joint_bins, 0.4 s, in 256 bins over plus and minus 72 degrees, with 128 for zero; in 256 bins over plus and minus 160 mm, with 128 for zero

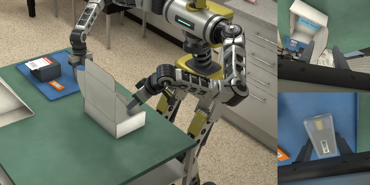R joints 89 65 -113 95 92 -63 -56, 429 -344 18, 0 10 -99, -100 9 0, 55. L joints 66 44 -47 83 94 -86 -40, 538 190 210, 15 -56 -81, 96 29 -2, 46. Torso joints 400. Base. Camera 1344 1138 1093, -55 -63 -56, -77 63 4

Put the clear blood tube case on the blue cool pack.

131 130 130 131 129 123 128 105 128 128 128 128 128 128 128 107 128 128 128 128
